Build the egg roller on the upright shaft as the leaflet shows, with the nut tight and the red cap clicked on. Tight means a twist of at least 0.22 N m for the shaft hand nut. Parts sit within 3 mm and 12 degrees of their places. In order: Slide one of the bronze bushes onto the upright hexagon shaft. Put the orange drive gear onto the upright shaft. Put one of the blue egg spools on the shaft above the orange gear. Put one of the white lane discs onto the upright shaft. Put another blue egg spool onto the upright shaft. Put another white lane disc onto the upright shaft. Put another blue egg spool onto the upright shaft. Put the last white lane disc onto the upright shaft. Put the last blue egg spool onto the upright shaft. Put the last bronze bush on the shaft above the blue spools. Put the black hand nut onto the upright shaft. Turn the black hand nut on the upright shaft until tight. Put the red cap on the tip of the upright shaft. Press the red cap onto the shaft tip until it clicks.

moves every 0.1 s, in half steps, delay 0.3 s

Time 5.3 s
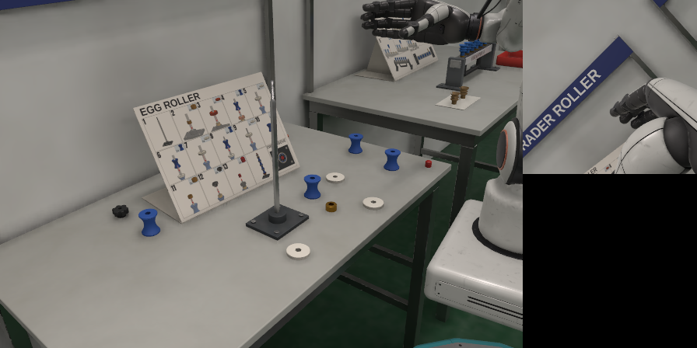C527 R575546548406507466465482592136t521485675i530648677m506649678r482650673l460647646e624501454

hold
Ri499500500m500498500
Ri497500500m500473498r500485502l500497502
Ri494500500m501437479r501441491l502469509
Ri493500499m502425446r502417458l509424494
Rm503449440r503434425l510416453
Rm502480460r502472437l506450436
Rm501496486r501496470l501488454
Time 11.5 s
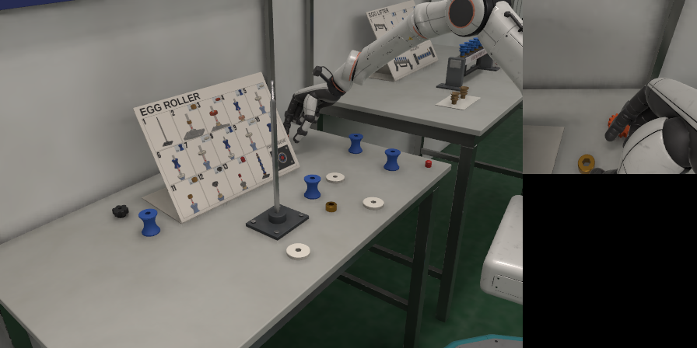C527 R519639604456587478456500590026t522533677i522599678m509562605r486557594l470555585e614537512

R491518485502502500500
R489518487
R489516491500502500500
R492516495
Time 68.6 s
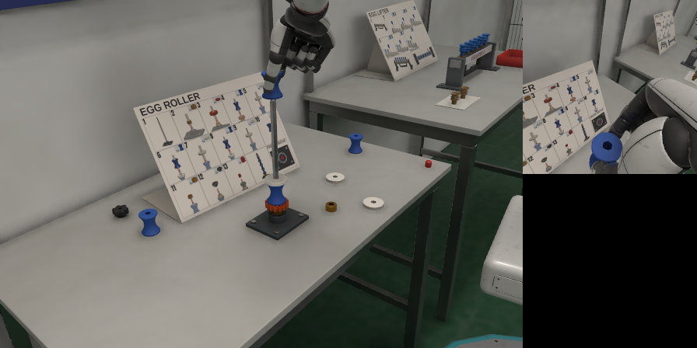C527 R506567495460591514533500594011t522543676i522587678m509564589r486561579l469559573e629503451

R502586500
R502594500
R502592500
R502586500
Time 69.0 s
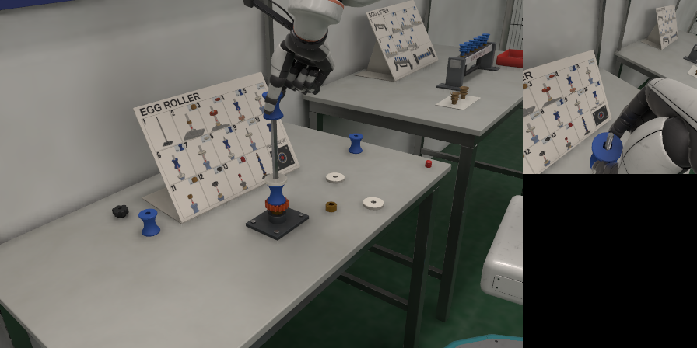C527 R506579495460591514533500594011t521543676i522587678m509564589r486561579l469559573e627504451

R502578500
R502560500
R502540500
R502518500
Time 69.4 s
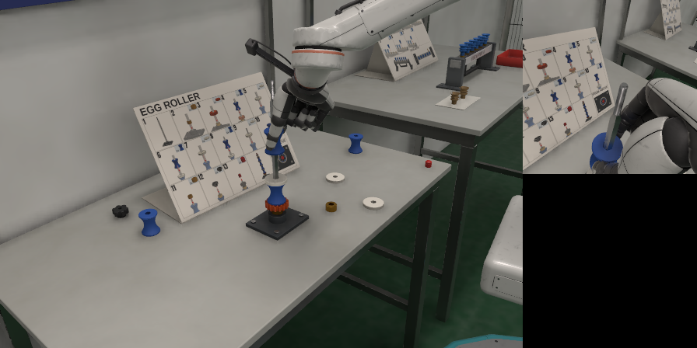C527 R506600495460591514533500594011t521543676i522587678m509564589r486561579l469559573e621505451

hold
hold
R502508500
R502520500
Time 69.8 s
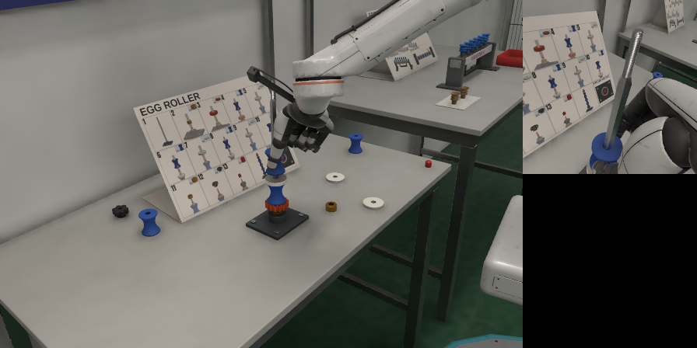C527 R506610495460591514533500594011t521544676i522587678m509564589r486561579l469559573e617507451

R502520500
R502510500
R502502500t504519495
hold
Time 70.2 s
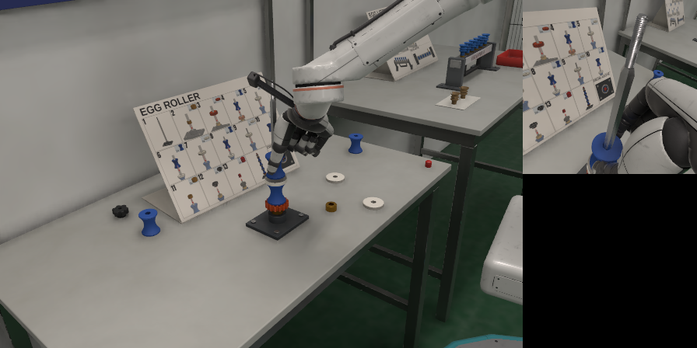C527 R507613495460591514533500594011t521543676i522587678m509564589r486561579l469559573e616507451

hold
Rt503516496i502485496
Rt502501501i500504502m500499502r500500501
Rt500478504i498533503m500498507r500499502l501499502
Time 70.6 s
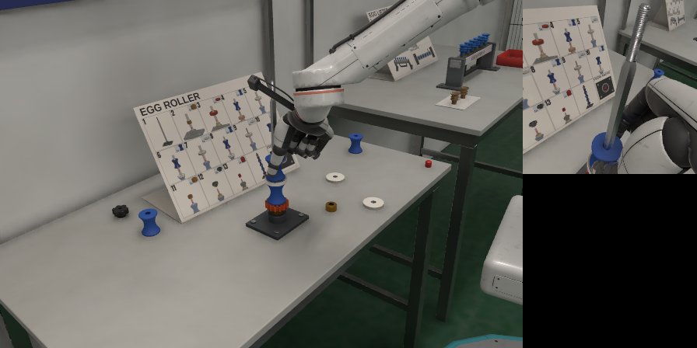C527 R507614495460591514533500594011t522543676i522587678m509564589r486561579l469559573e616508451

Rt498456502i497549500m500498511r500499506l501498505
Rt499447497i499538498m500499512r500499508l502496506
Ri502526495m500500509r500498506l500499506
Rt501483496i502515496r500499503l500499503
Rr500500503l500500502
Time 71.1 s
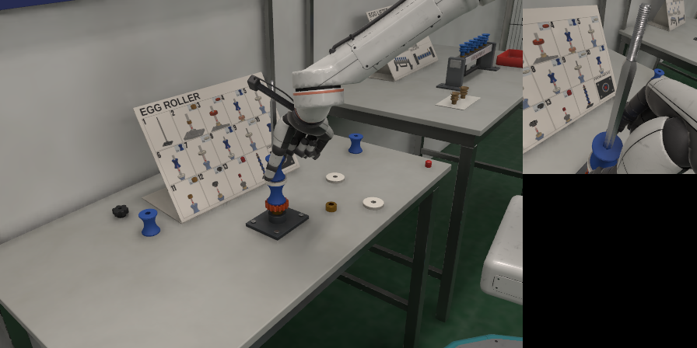C527 R506614495460591514533500594049t521520680i520620682m509562596r486560582l469558575e616508451

Rr500500503l500500502
Ri500501500r500500503l501500503
Rr500499502
R504498500t500507501i500493502r500499503l501500502
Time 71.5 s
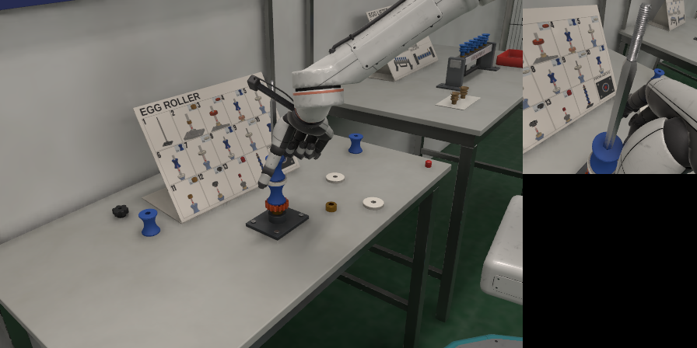C527 R506614495460591514533500594097t522485675i521646676m509562605r486558589l469556581e616508451

R522500500t500513501i500485502l500500501
R548502499t500516501i500483501
R571514511t499513500i500488500
R584530532500502502500t499513500i500489500
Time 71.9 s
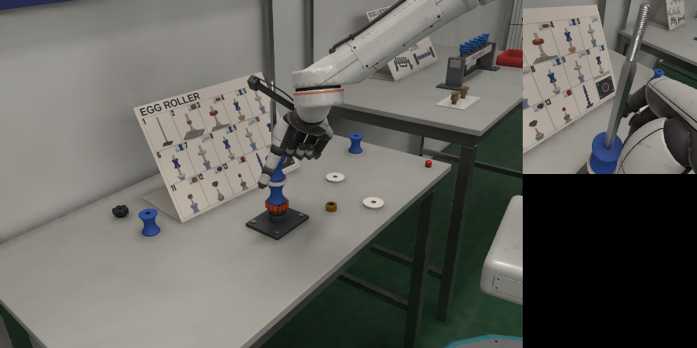C527 R507614495460591514533500594096t522487676i521646677m509562605r486558593l470556584e616508451

R579540551500506502500t500515500i500487500
R570544563500510502500t500514500i500488500
R557546570500512502500t501511497i500488493
R549546578500514502500t500509493i500491491
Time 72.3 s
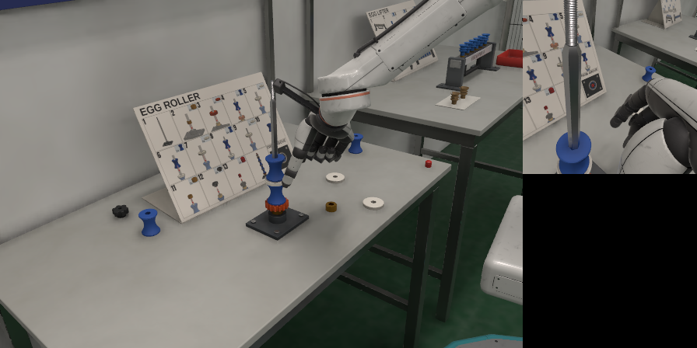C527 R520618498459590514533500594067t521506676i522626678m509562605r486557594l470556585e625504452

R546546583502518502500i500495491
R546542583502520502500t500500499
R547538581502522502500t500496505
R548536583502524500500
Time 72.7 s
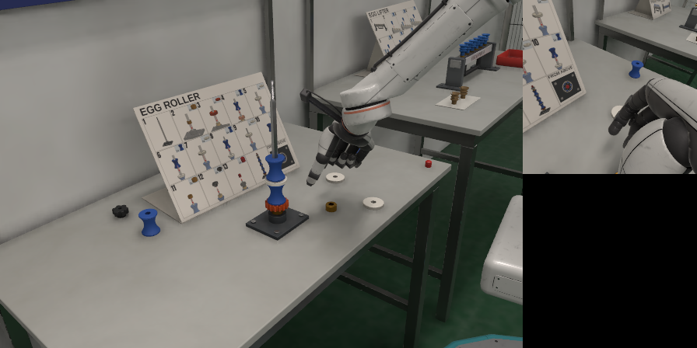C527 R533628513459590516541502591041t522523673i522609671m509562605r486557594l470556585e626504455

R543532577502524500500t500502498
R539530571502526502500t500505492
R530526556504520502500t500506496i500496500m500500499r500500499l500500499
R521522544504512500500t500500498i499500500m500500501l501500500
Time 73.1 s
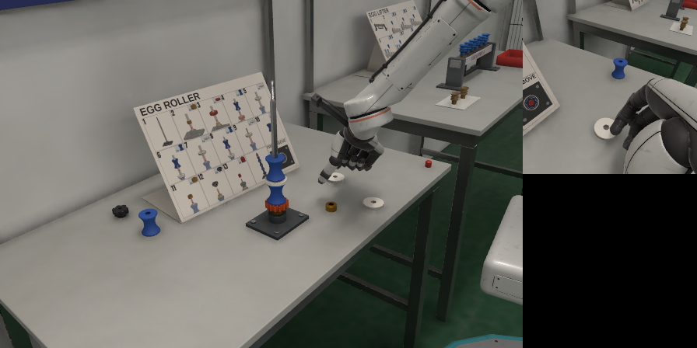C527 R543637531460589522554503584043t522521675i522607667m509562605r486557594l470556585e621506462

R510510525502506498500t500499498i500501500m500500501
Rl500500501
R500498500502502500500t499500498
Rt499500499
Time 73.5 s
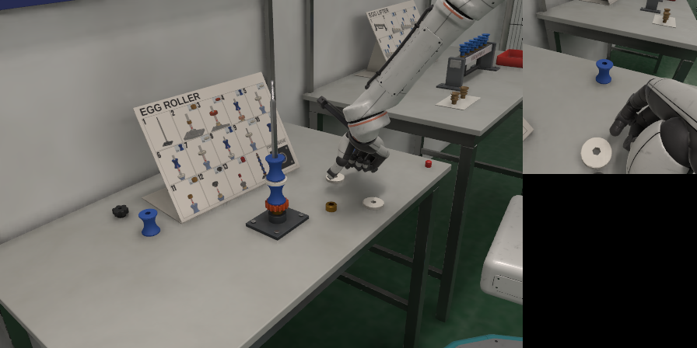C527 R550643544462588528565503576036t522526669i521605667m509562605r486557593l470556584e616510468

hold
Rt500500499r500500501
R496510506500494500500
R491522513500488500500
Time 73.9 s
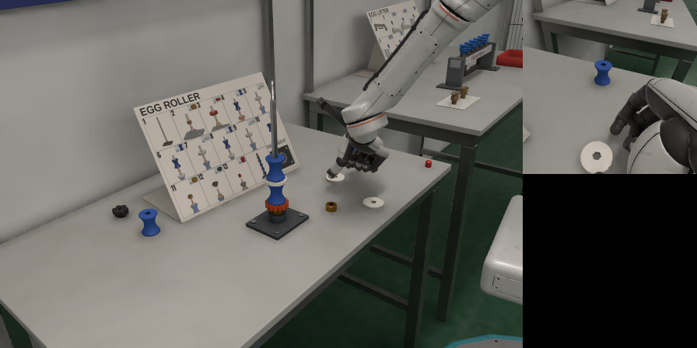C527 R550644545463588529566503575038t521526667i522607667m509562606r486557593l470556585e615510469

R489526517500484500500
R489520513500482500500
R493514508
R498508504500496502500
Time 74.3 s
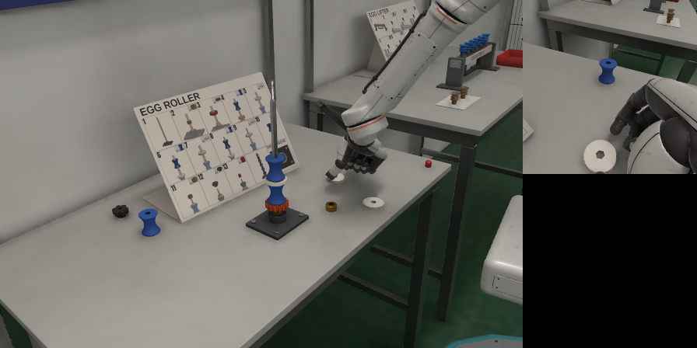C527 R549647547462588527562502578037t521526665i522607667m509562606r486557594l469556585e613511470

hold
R500504500
Ri499501501
hold
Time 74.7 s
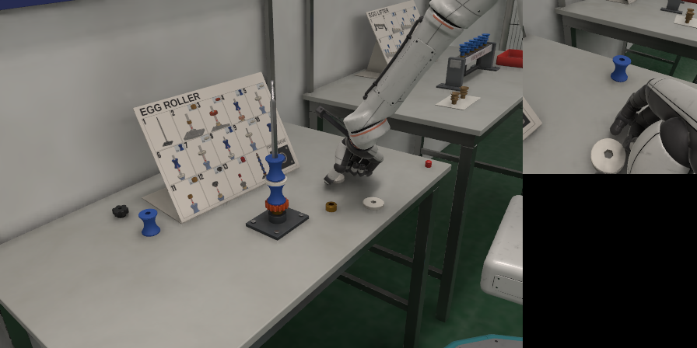C527 R547650549460588524556502583037t521526665i522606666m509562606r486557594l469556585e612512473

Rt501501497i500499497
R498504500t502505491i502496491
R498502500t502505491
R498500500t501505493i501496494
R500502500t500504497i500495498
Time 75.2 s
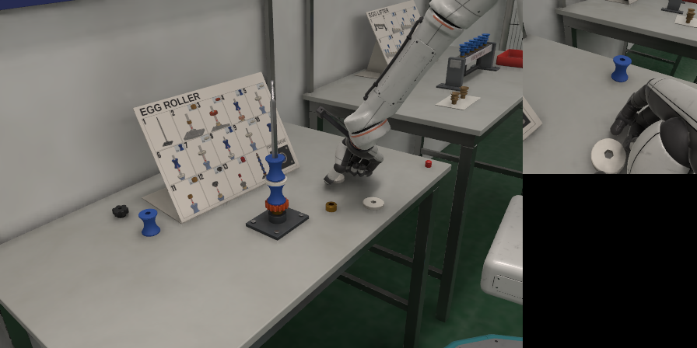C527 R547650549460588524556502583035t522527663i522605664m509562606r486557594l469556585e612513473

R502504500t500503499i500496499
R502504500i501495500
R502504498t500499502i500499500m500500499r500500499l501500499
Rt500503501i501496498m500500497r500500497l501500497
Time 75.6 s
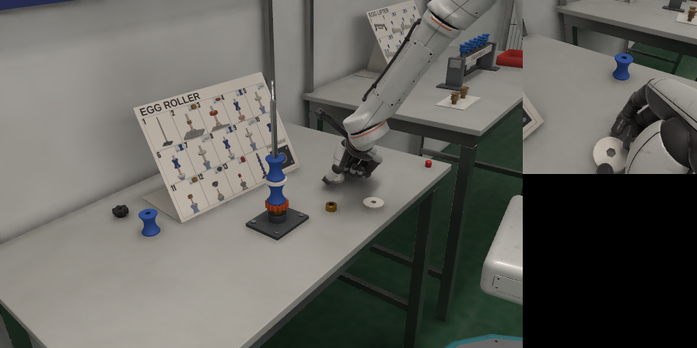C527 R546651549460588524556503583026t523533655i524599656m509562606r486557594l469556585e611513473

Rt500508499i501493497m500499495r500500496l501500496
Rm500500495r500500496l501500496
Rt500509497i501492498m500500495r499500496l501501496
Rm500500496r499500496l501501496
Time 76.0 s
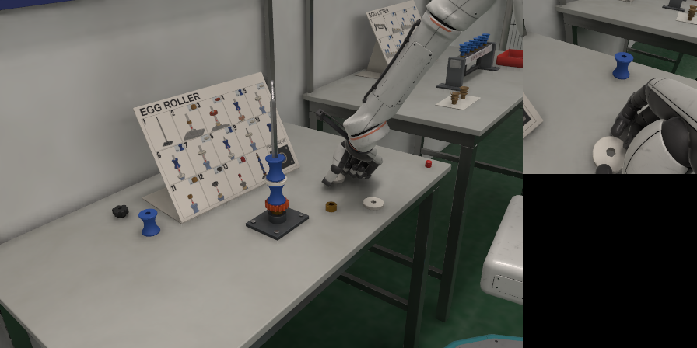C527 R546652549460588524556503583026t523532656i524597656m509562604r486557592l470556583e610513473

Rm500500496r500501496l500501497
R502496500m500500496r500501496l500501497
R500490498m500500496r500501496l500501497
R498482494m500500496r500501496l500501497
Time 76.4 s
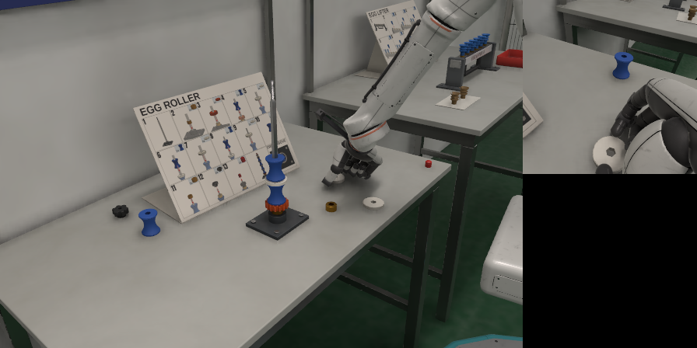C527 R546652549460588524556503583026t523533656i524597656m509562597r486557587l470557578e610513473

R497474488
R495462480m500501497r499502498l500501498
R492450471
R485436459t501509497m500502498r499502498l500501499
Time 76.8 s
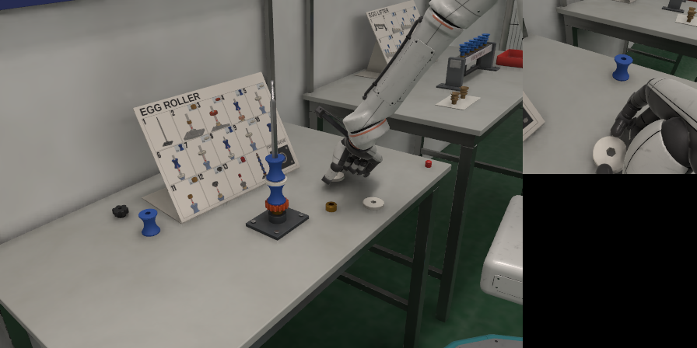C527 R546649548460588524556503583026t523533656i524598656m509562592r486558582l469558574e612513472

R480426446500500500500
R478420440
R478420442500502500500
R476422442
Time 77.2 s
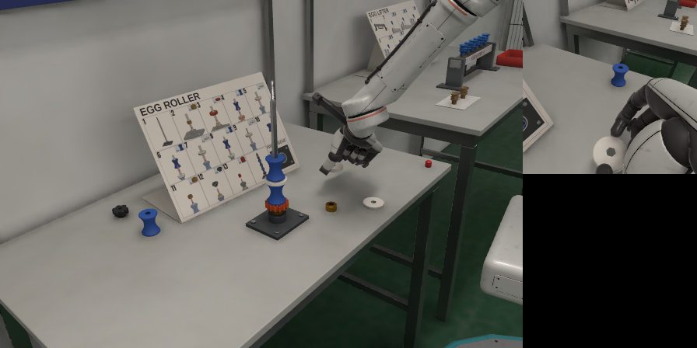C527 R543637540460588524556503583027t523533656i524598657m509564589r485560580l469559572e618508466

R474422442
R474420442498502500500
R476420444
R474420444498502500500
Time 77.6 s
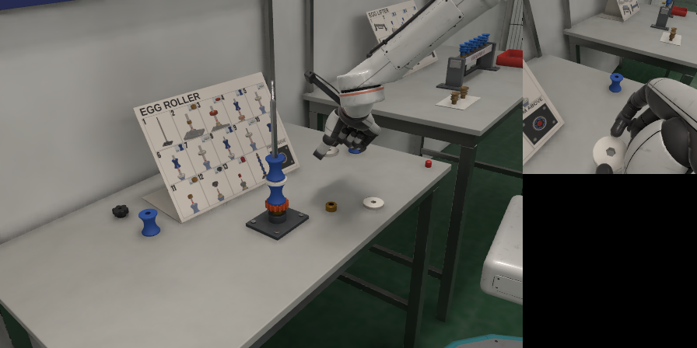C527 R538620527460588526557502582027t523533656i524598657m509564589r485561579l469560572e627504458

R472420444498504500500
R472422446
R470420446498504500500
R472422446498504500500
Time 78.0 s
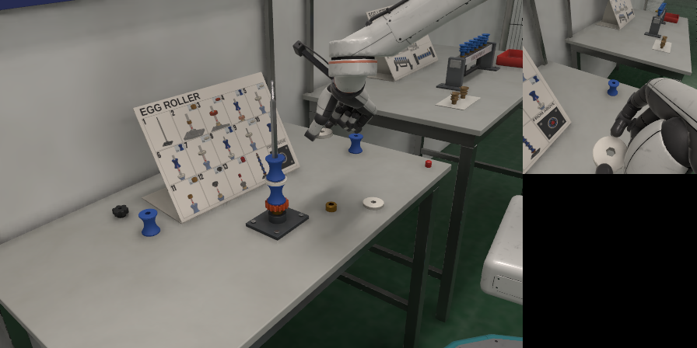C527 R533603515461588526559502581027t523533656i524598657m509564589r485561579l469560572e633502453

R468420446500504502500
R468420446500506502500
R467422448500506500500
R469428452500506500500
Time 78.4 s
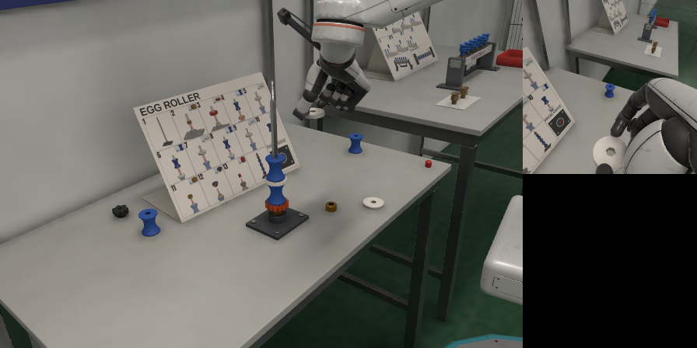C527 R526585502462588527561502579027t523533656i524598657m509564589r485561579l469560572e633502451

R471436458498506500500
R474448468
R479460479
R489476489500500502500
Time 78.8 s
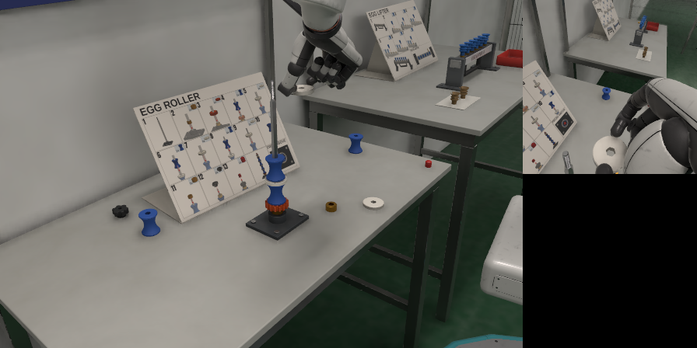C527 R519569491463588529565502576027t523533656i524598657m509564589r485561579l469560572e628503449

hold
R502498502
hold
hold
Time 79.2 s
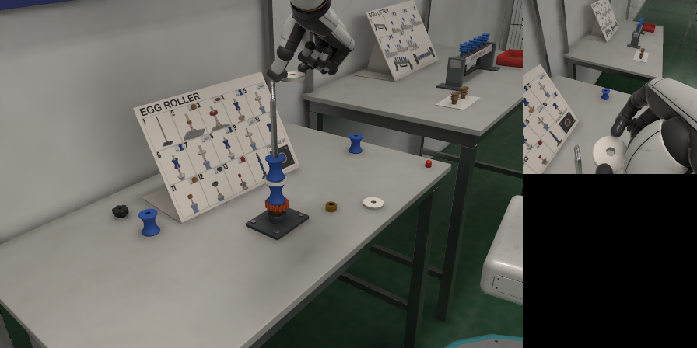C527 R515562487464589529566503575027t523533656i524598657m509564589r485561579l469560572e623505448

hold
R480498523500502500500
R459498541
R457502543500504500500
R468504534
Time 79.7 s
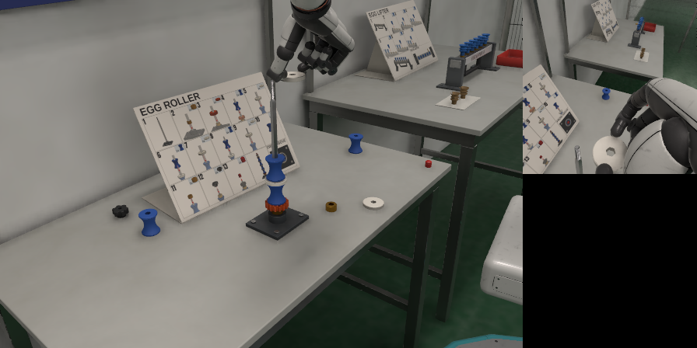C527 R515562487463588529566503575027t523533656i524598657m509564589r485561579l469560572e623505448

R481506521
R493508510
R500514504
R504520500
